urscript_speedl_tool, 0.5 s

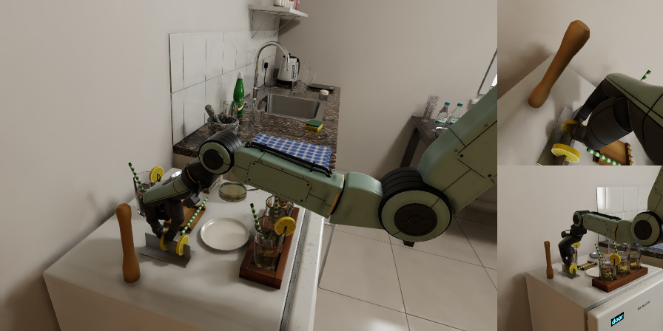R -156 463 532, 0 100 1, -95 0 32, 0, tips 19 44 148, 22 65 150, 8 52 77, -13 50 70. Camera 527, 4 45 89, 100 -9 0

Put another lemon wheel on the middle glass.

speedl(in_tool([0.000, 0.000, -0.039, 0.00, 0.00, 0.00]), a=5)
rq_move(255)
set_thumb([0.000, 0.000, 0.000])
set_index([0.000, 0.000, 0.000])
set_middle([0.000, 0.002, -0.001])
set_ring([0.000, 0.002, -0.003])
